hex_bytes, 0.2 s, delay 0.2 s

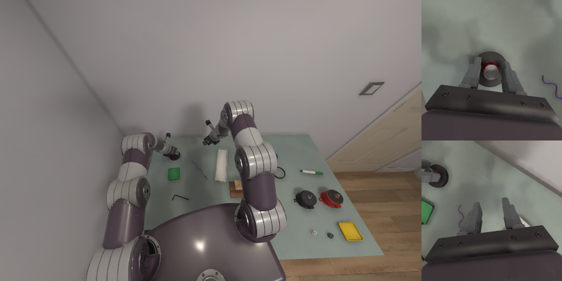R -22 731 584, -36 85 37, 71 0 71, 42. L -259 824 560, 12 90 41, 96 0 -29, 42. Base. Camera 865, 0 78 63, 100 0 0

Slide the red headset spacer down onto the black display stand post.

8008008008008008008DB8538015E78008008008DC800800800
